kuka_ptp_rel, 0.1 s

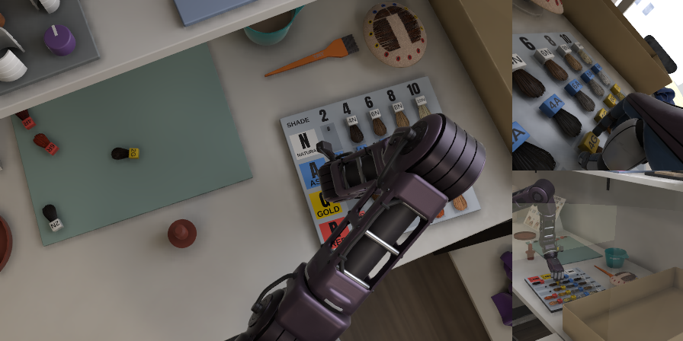R joints 12 120 -81 133 48 -61 168, 80 -502 31, -6 -1 -100, -55 -84 4, 14, tips 14 21 104, 13 57 105, 6 38 53, -8 36 47, -18 35 43. Torso joints 572. Base. Camera 126 -166 1130, 14 -19 -97, -81 -59 0

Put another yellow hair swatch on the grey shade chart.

PTP_REL {A1 0.11, A2 1.73, A3 0.38, A4 0.88, A5 0.90, A6 0.40, A7 -0.84}
GRIP(20.7)
SET_thumb({thumb_x -1.1, thumb_y 0.3, thumb_z 0.9})
SET_index({index_x 0.0, index_y -1.1, index_z 0.8})
SET_middle({middle_x 0.0, middle_y 1.0, middle_z 1.3})
SET_little({little_x -1.0, little_y 0.0, little_z 2.1})
